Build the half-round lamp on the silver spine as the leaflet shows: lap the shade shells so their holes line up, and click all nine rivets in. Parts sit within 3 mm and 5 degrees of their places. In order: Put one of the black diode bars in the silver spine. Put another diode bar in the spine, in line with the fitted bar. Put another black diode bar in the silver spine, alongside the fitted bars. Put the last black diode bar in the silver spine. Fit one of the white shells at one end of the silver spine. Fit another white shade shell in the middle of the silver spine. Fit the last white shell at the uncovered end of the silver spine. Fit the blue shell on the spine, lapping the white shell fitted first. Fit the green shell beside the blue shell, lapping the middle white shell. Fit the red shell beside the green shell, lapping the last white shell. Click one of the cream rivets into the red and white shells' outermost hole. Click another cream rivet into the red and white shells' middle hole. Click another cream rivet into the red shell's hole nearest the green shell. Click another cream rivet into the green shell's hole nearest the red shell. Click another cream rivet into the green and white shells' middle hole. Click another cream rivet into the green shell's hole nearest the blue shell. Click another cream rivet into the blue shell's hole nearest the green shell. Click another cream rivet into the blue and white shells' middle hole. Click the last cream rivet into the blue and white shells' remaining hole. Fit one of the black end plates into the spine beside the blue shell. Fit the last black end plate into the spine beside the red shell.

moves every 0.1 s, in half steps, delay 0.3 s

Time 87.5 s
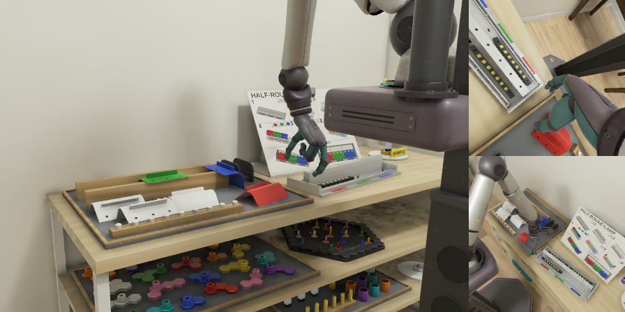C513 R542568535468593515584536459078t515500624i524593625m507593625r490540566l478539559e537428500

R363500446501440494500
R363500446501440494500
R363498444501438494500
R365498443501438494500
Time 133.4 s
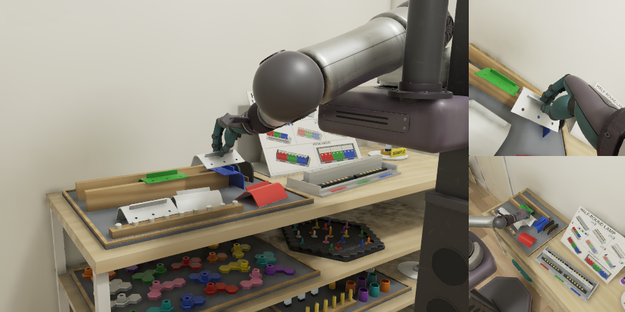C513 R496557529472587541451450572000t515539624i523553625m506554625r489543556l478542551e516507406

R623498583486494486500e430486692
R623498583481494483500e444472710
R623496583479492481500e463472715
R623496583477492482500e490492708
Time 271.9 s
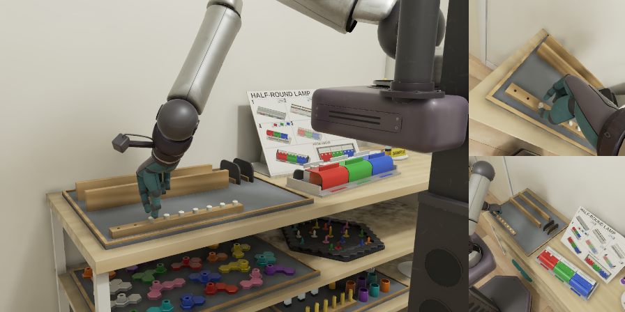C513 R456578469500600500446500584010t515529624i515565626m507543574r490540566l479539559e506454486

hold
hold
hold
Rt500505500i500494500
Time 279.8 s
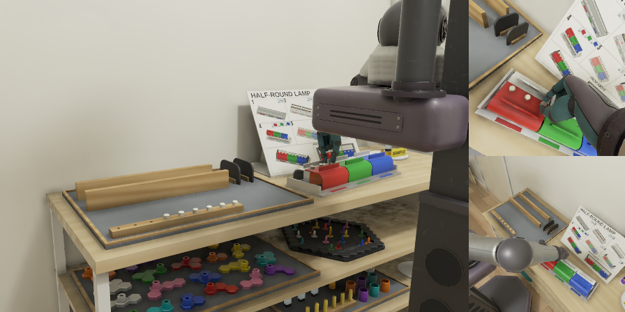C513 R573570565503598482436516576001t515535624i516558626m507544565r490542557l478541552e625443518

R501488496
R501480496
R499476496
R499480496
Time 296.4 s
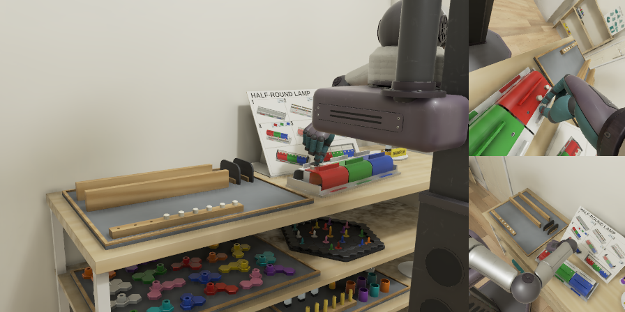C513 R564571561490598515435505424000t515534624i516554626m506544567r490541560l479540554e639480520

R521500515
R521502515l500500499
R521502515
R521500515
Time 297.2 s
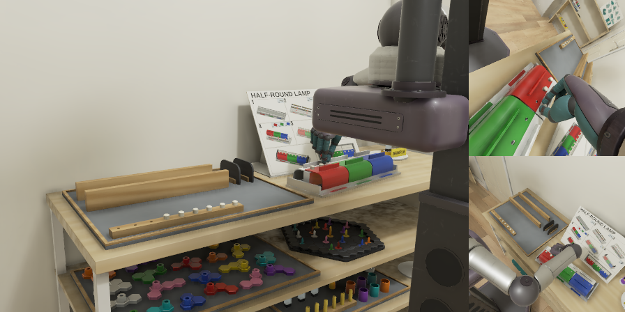C513 R570571566491598515431505428000t516534624i516554626m506544567r490541559l478540553e640480519

Rt500504499
Rt499502500i500499500m500500501l500500501
Ri500498499
Rt499502501i500501501m500500508r500499507l501499506
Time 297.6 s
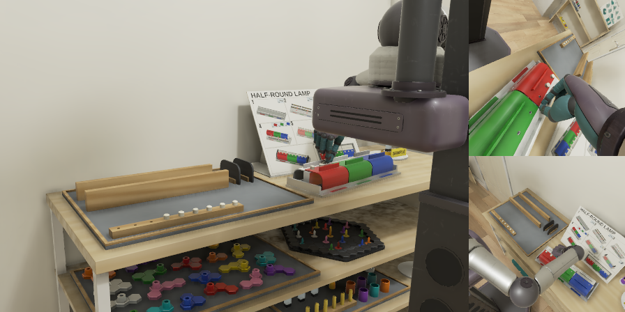C513 R573572568491598516431505428000t516537623i517550625m506544566r490541559l478540553e641482518

Rt500503501
Rt500504500
R500494498t500504500i500499500
R500484498t500506498i501494498m500500499r500500499l500500499
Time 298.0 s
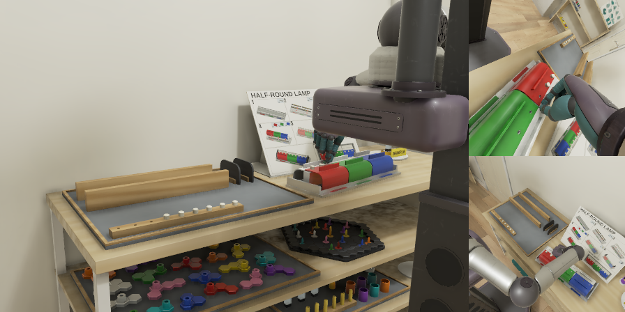C513 R573572568491598515431505428000t515538625i517552626m506544573r490540565l479539558e641482519

R504472501t500507498i501493498m500500497r500500497l500500497
R513466508i501493498
R518466513t500505498i501494498m500500497r500500497l501500497
R516476512i501495498m500500497r500500497l501501498
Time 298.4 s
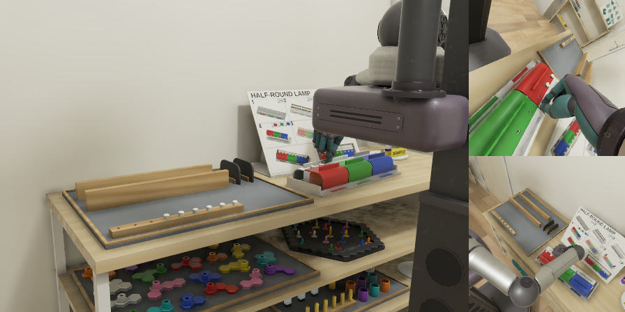C513 R573570568491598516431505428000t515540625i517551626m506544573r490540565l479539558e641480518

Rt501504498i501496498m500500497r500501498l500501498
Rr500501498
Rt500504499r500501499
Rt500504499i500496499
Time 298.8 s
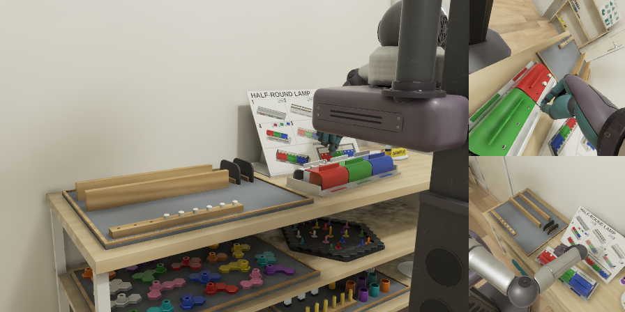C513 R575566570491598515431505428000t515540624i517551625m506544570r490540562l479540555e641478518

hold
hold
hold
hold
Ri501496499
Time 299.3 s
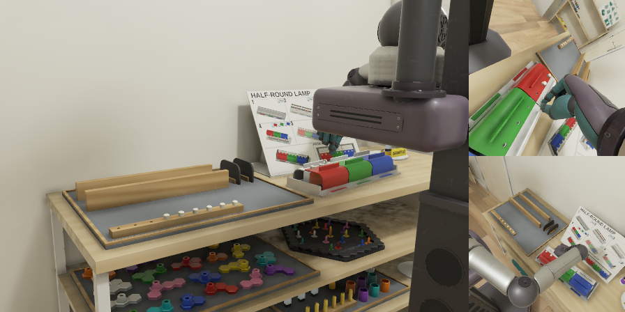C513 R576565570491598515431505428000t515540624i517551625m506544568r490541560l478540555e641478518

hold
hold
Rt500503499
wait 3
Rt500504498
hold
hold
Ri500497499
hold
hold
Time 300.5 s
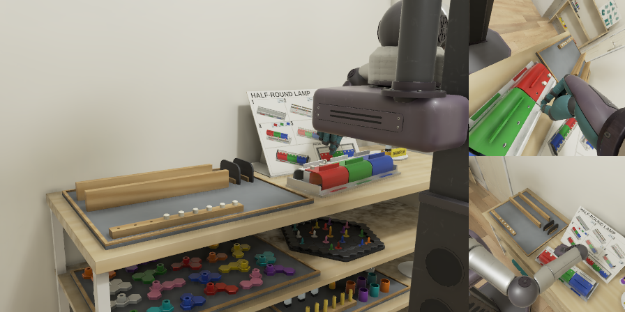C513 R576565570491598515431505428000t515539624i517550625m506544568r490541560l478540555e641478518

Rt500504499i501498499
hold
Rt500503499
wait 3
R496498499493510495500t501503498i500502500r500500501l501500501
R494498501484520490500t500498499i499509501m500500502r500500502l500500502
R492498503475532484500t500492500i498516502m500500505l500500503
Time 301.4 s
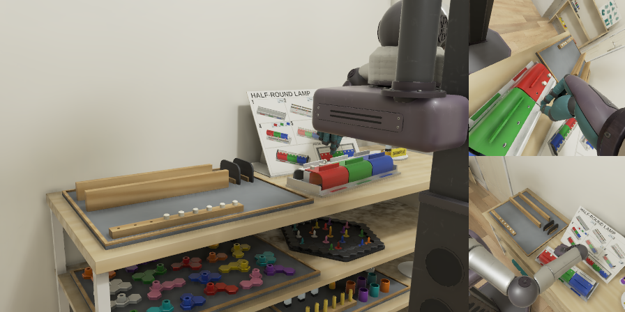C513 R576565570491598515431505428000t515537624i518548625m506544568r490541560l478540555e641478518

R491498506468540481500t500490500i498518501m500500505r500500502
R491498506464546478500t500493500i498512499m500500504r500500502
R489498506464550476500t500497500i499505499r500500502l500500501
R489500506462550476500r500500502l500500501e460500529
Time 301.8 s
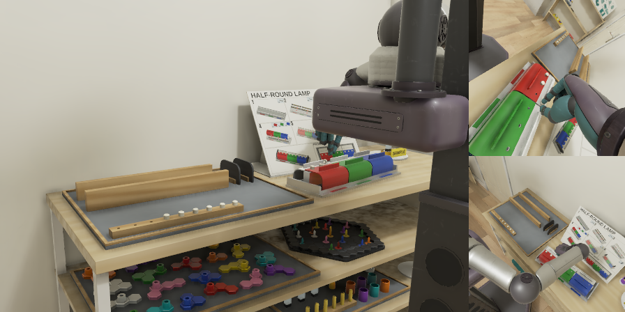C513 R575566571499600505421502438006t515531624i516560627m506544573r490541563l478540557e638477521

R491500506462550478500t500501501e464506526
R493500507460550480500r500499501e467516524
R493500507459550483500r500499501l501499501e471524521
R493500507455550487500e473530519
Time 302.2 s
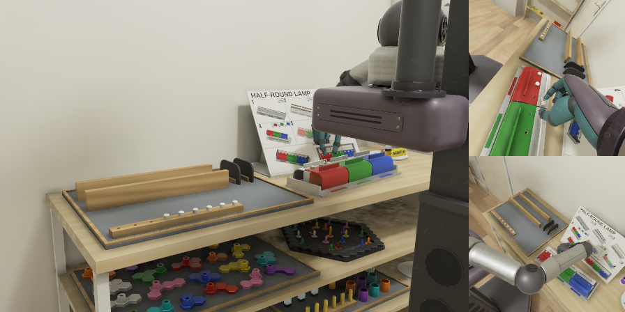C513 R574566571510598482408502461012t515528624i515565626m506544574r490541565l478540558e631476526

R495502507454550493500
R497502507455550497500
R497504507456550501500
R499502506456550503500
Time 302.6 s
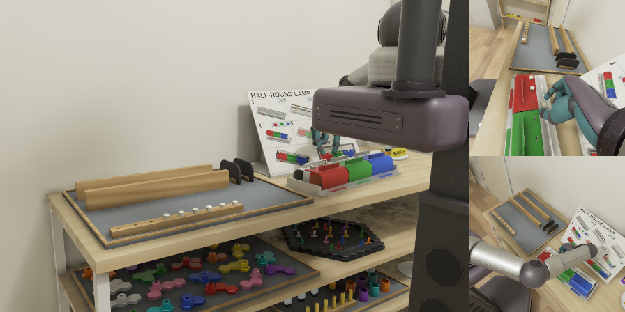C513 R573565572510591459401504485011t515529624i515565626m506544574r490540566l479539559e628479528

R499504506456548503500
R499504504456548503500
R499506504458544505500
R500514502466536504500t500501500
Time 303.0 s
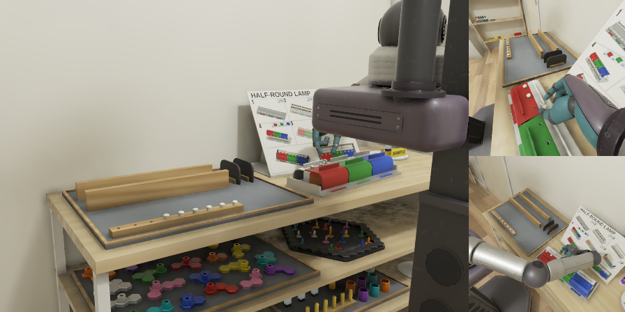C513 R572566572492575435401503515011t515529624i515565626m506544574r490540566l479539559e626488529

R500522500476526502500
R500520498
R500512498494508501500
hold
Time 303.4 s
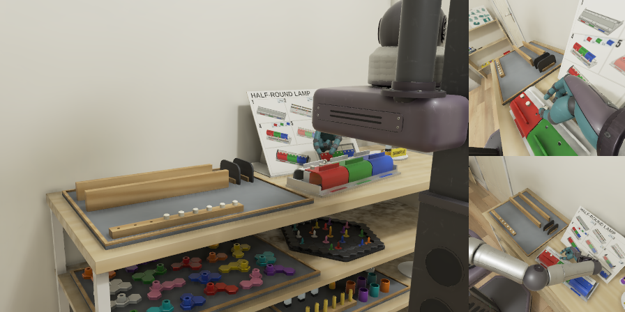C513 R571567573476561424406506535010t515530624i515565626m506544574r490540566l479539559e626494529

hold
hold
hold
hold
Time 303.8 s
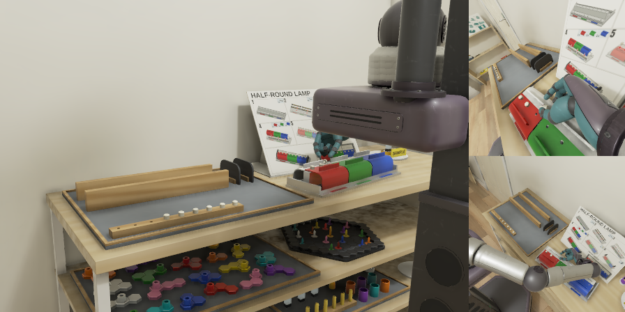C513 R571569573473558423408507538010t515530624i515565626m506544574r490540566l479539559e626496528

hold
R499508496
R502518498
R502522498500502500500
R500520498
R499514496
hold
R500502498
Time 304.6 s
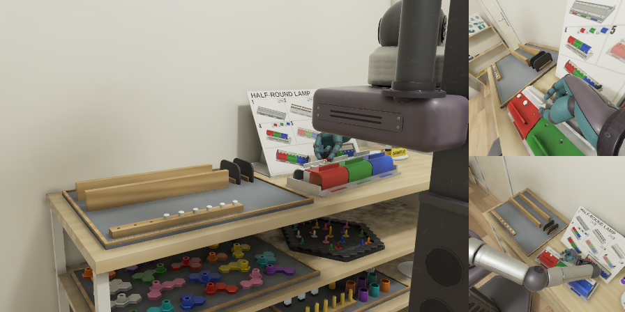C513 R571571573473558423408507538010t515530624i515565626m506544574r490540566l479539559e626498529

hold
hold
hold
Rt499505500i500496500
hold
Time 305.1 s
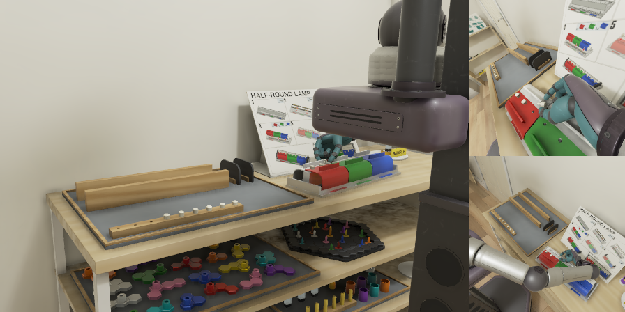C513 R571573573472558424408507539010t516530624i515565626m506544574r490540566l479539559e625499529

Ri500496500
Rt499505500i500496500
Rt499500500i500496500
Ri501496500
Rt500504499i500498499
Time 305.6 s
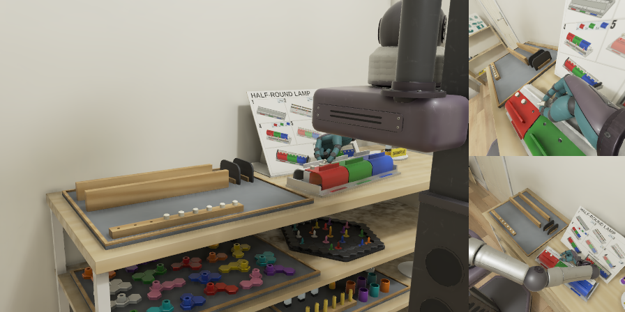C513 R571573573472558424408507539003t516534625i516561626m506544574r490540566l479539559e625499529

Rt501510497i501495498m500500498r500500498l500500499
Rm500500497r500500497l500500497
Ri501494498
Rt501507498m500500497r500500497l501500497
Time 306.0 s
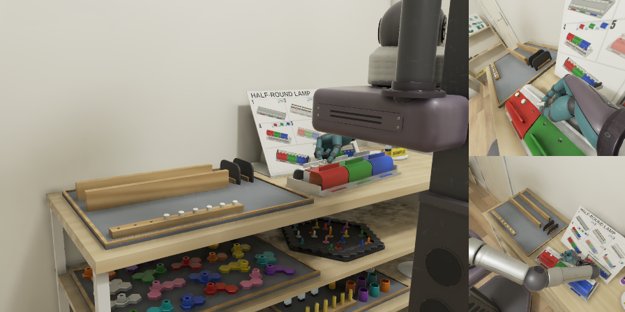C513 R571573573472558424408507539002t515534625i516559626m506544574r490540566l479539559e625499529

Ri501493498m500500497r500500497
Rm500500497l501501498
Rm500500497r500501498l500501498
hold
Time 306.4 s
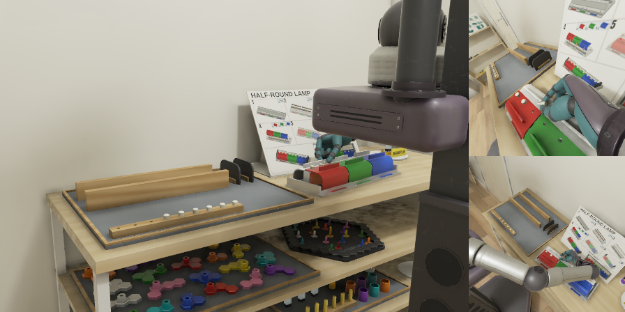C513 R571573573472558424408507539000t515536624i516559625m506544571r490540562l479539556e625499529

R500492498m500500497r500501498
R499480496
R499470496506502497500
R499464494515504493500e541454481
R500468488528506487500
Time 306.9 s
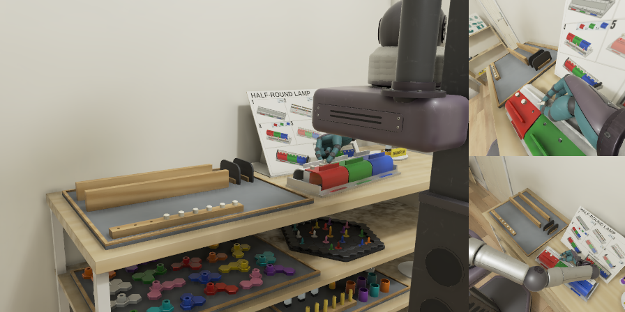C513 R571573573472558424408507539001t515536624i516559626m506544567r490541560l479540554e625499529

R501476482543510481500
R500484478555514475500
R500490474561516474500
R499492472562516471500
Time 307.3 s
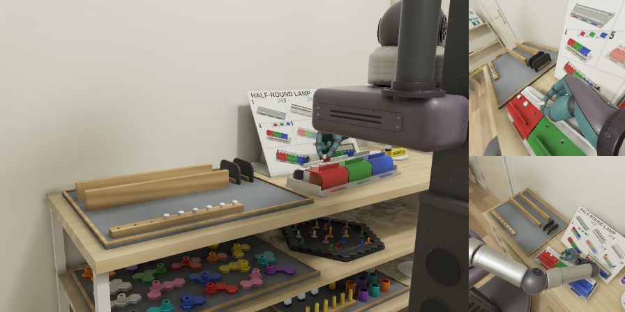C513 R571568572473564428409507541001t515536624i516559626m506544566r490541559l479540553e631492526

R499492472562514471500
R497492472564514469500
R495494472564514469500
R495496470562516468500
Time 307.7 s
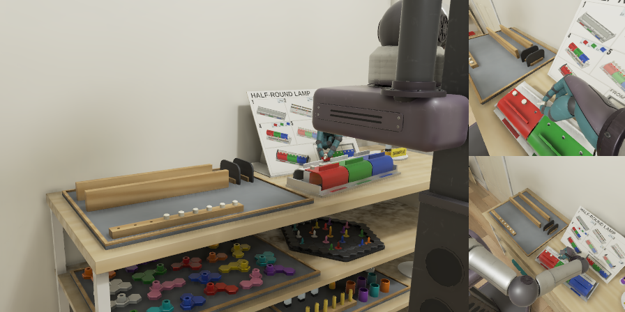C513 R572568570479586453413506550001t515536624i516559626m506544566r490541559l479540553e642476517

R493496471562516468500
R491498471559514466500
R491496473559514466500
R494494477559514464500
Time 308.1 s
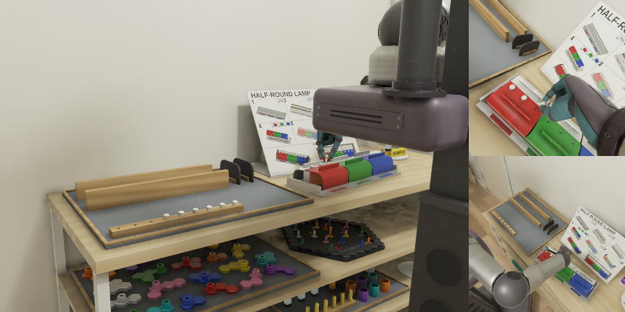C513 R572568567494599487419503558001t515536624i516559626m506544566r490541559l479540553e643458511

R499492482561516464500e309452558
R503494483557516464500e344494552
R506498485549514466500e382522548
R506500487536510472500
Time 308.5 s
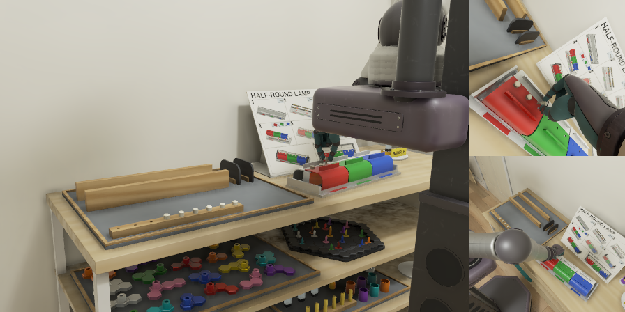C513 R570568563515597521424497565001t515536624i516559626m506544566r490541559l479540553e609435521

R505500491521506482500
hold
hold
hold
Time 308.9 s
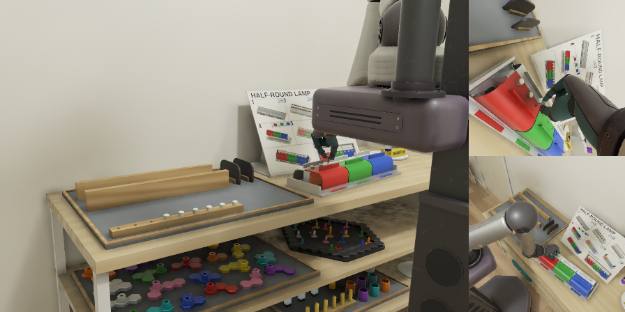C513 R571567562533584543428493569001t515536624i516559626m506544566r490541559l479540553e594438528

hold
hold
hold
hold
hold
